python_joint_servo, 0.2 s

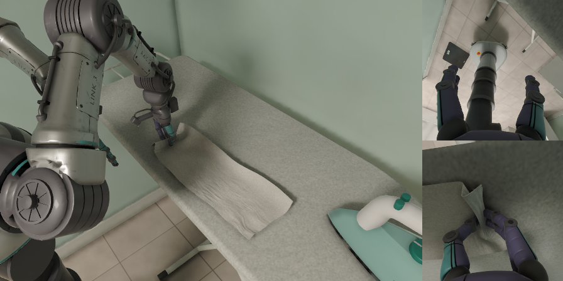R joints 133 -12 2 98 12 -34 -57, 358 -128 893, 1 0 -100, 54 84 1, 2, tips 0 -20 95, 8 -7 95, -8 -6 95. L joints 117 3 69 114 109 63 11, 224 -29 927, 0 0 -100, 0 -100 0, 83, tips 0 50 96, 8 -49 97, -8 -49 97. Torso joints 309. Camera -152 -463 1404, 69 30 -66, 35 -94 -6
right.servo_j([2.324, -0.208, 0.032, 1.713, 0.214, -0.593, -1.000])
right.gripper.move(0.002)
right.move_thumb(0.000, -0.020, 0.095)
right.move_index(0.008, -0.007, 0.095)
right.move_middle(-0.008, -0.006, 0.095)
left.servo_j([2.038, 0.054, 1.210, 1.989, 1.904, 1.105, 0.197])
left.gripper.move(0.083)
left.move_thumb(0.000, 0.050, 0.096)
left.move_index(0.008, -0.049, 0.097)
left.move_middle(-0.008, -0.049, 0.097)
torso.move(0.309)

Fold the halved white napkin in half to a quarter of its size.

right.servo_j([2.373, -0.191, 0.032, 1.746, 0.207, -0.609, -1.010])
right.gripper.move(0.000)
right.move_thumb(0.000, -0.012, 0.093)
right.move_index(0.008, -0.010, 0.092)
right.move_middle(-0.008, -0.010, 0.093)
